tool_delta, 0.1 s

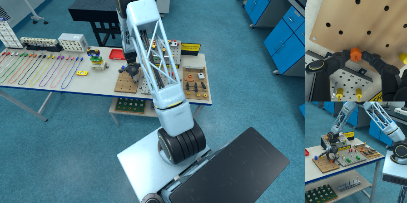R -152 831 736, -2 100 5, -41 -5 91, 22, tips 0 -25 176, 30 124 157, 0 21 179, -30 125 157. Camera 875, 0 85 53, 100 0 0

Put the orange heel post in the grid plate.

R497500477500500500482t500517494i500493506m500474488r500493506
